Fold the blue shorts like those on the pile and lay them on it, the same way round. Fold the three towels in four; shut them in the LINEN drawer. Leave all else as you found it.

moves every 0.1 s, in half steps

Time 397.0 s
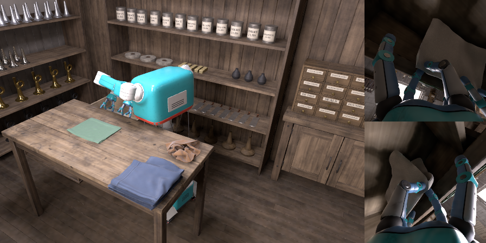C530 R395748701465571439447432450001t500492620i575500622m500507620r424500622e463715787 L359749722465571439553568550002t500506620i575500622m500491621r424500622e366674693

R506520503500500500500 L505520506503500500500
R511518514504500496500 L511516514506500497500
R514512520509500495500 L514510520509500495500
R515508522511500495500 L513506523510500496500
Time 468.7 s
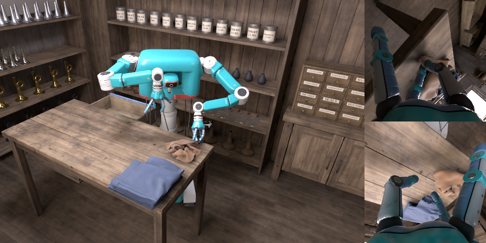C530 R471684609501600500571500429040t500473623i596500609m500527623r403500608e399642609 L533736600501578438592475470000t500506625i588500615m500496627r414500617e602676647

hold
Lr505500503
Li497500502r506500503
Li496500502
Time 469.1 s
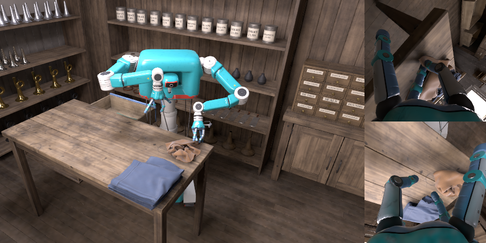C530 R471684609501600500571500429040t500473623i596500609m500527623r403500608e399642609 L533736600501578438592475470000t500506625i583500618m500496627r420500620e602677647

hold
Lr503500502
Li497500501r503500501
Li497500502
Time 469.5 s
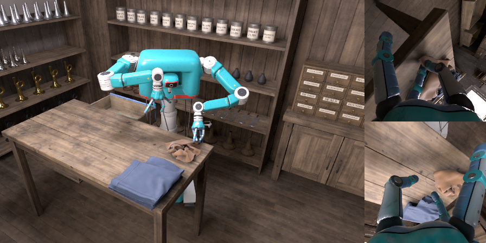C530 R471684609501600500571500429040t500473623i596500609m500527623r403500608e399642609 L533736600501578438592475470000t500506625i579500620m500496627r424500622e602677647

Li496500502r501500500
hold
Li499500500
Li499500500
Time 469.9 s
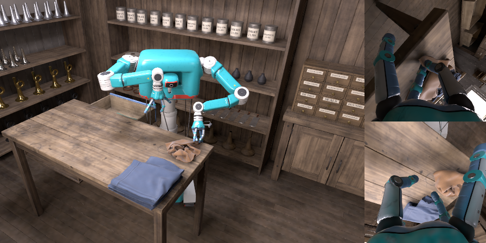C530 R471684609501600500571500429040t500473623i596500609m500527623r403500608e399642609 L533736600501578438592475470000t500506625i576500622m500496627r424500622e602677647

hold
Lr501500500
hold
L500496500
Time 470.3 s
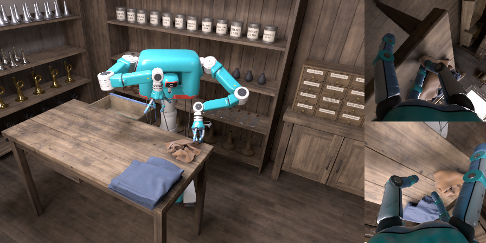C530 R471684609501600500571500429040t500473623i596500609m500527623r403500608e399642609 L533736600501578438592475470000t500506625i575500622m500496627r425500622e602677647

R499498501500502497500 L500490500
R496498498502504496500 L499480501
R493500496504504493500 L499468501
R492500494505506490500 L499458499
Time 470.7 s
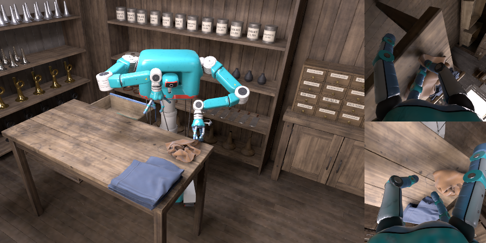C530 R470685609505600502569499427040t500473623i596500609m500527623r403500608e397644609 L533731600501578438592475470000t500506625i575500622m500496627r425500622e602675647

R492502494505508487500 L499450499
R490502493506510486500 L497446500e503468486
R490500493508510485500 L496444498501504499500e499462482
R490502493508510485500 L492444497504506496500e498462480
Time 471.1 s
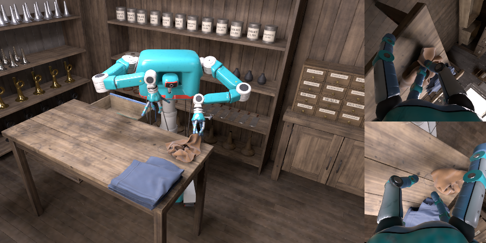C530 R468685607516599507563495422040t500473623i596500609m500527623r403500608e390647611 L532720600501579438591474468000t500506625i575500622m500496627r425500622e603668644

R490502493508510485500 L487444495506510495500e492462480
R489502491506510486500 L485444492506512492500e491460478
R487502493506510486500 L483446494507516490500e488460478
R487502493506510483500 L479446492510518490500e482456475
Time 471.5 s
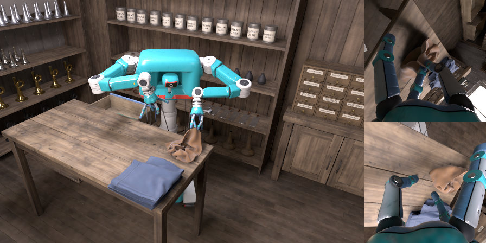C530 R466686605527596510556493418040t500473623i596500609m500527623r403500608e384650614 L529709598500582442586471458000t500506625i575500622m500497627r425500622e601660639

R490502493506510483500 L479448492510518490500e481456477
R490502493506510486500 L479446492510518490500e484456480
R490502493506510486500 L482448492510518490500e479456481
R490502493506510486500 L480448491509518489500
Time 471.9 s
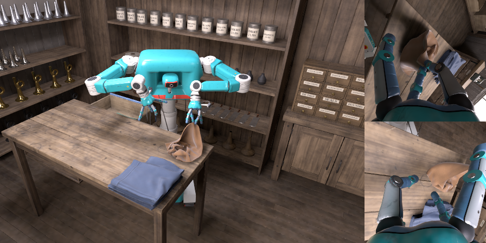C530 R465687603539591512549491413040t500473623i596500609m500527623r403500608e377654618 L525698596499586449577468444000t500506625i575500622m500497627r425500622e598650635

R489502494508510485500 L479448492509518489500
R489502491508510485500 L479446492512518489500
R490502493506510486500 L479444492510518490500
R490502493506508486500 L480446494510518490500
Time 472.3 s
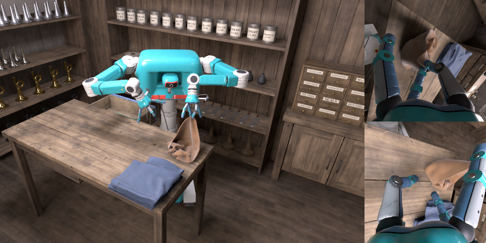C530 R463688601549586514541491409040t500473623i596500609m500527623r403500608e372658622 L520687594499590456566467432000t500506625i575500622m500497627r425500622e593642631

R489502494508510485500 L485444495510518490500
R490502493508510485500 L489444494509518492500
R490502493506510486500 L495442494506518492500
R490502493505510485500 L499444496507520493500
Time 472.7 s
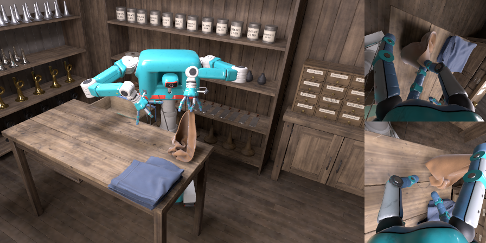C530 R461689599560579514534491406040t500473623i596500609m500527623r403500608e368662626 L518675593500592462553468422000t500506625i575500622m500497627r425500622e589634629

R489502494505510485500 L502444496507518493500
R489504494508510485500 L502442496507518493500
R490504493508510485500 L500442497507518493500
R490502493506510486500 L503444497507518493500
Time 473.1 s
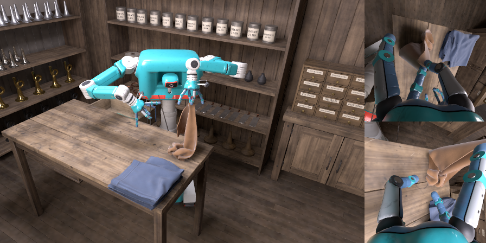C530 R459690597569571513525493404040t500473623i596500609m500527623r403500608e364666630 L518664592499594467540470414000t500506625i575500622m500497627r425500622e588627630

R490502493506510486500 L503444497507518493500
R490502493506510486500 L502440496507520493500
R490502493506510486500 L500442497507520493500
R490502493508510485500 L500444497507518493500
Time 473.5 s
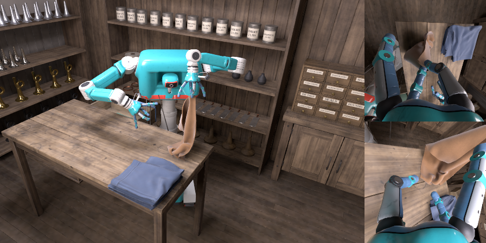C530 R457691595577562511518495402040t500473623i596500609m500527623r403500608e361670634 L519652591500596473526474407000t500506625i575500622m500497627r425500622e585621630

R490502493508510485500 L501444499507518493500e484456507
R489504494506510486500 L500444497507518493500e485444514
R490502495505508487500 L503448497506516495500e485450514
R493502496505508487500 L501456499506514495500e487460512
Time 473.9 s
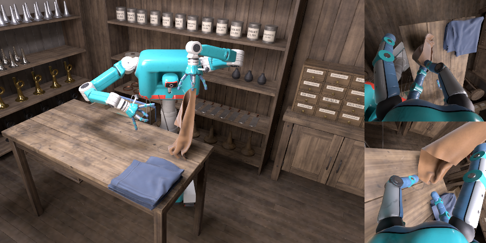C530 R455691593584554508511499401040t500473623i596500609m500527623r403500608e359673639 L519641590501597478513478403000t500506625i575500622m500497627r425500622e582611632

R496500496505506490500 L501464499504510496500e488472508
R496498498503504494500 L500474500503508497500e491486503
Le496496501
hold
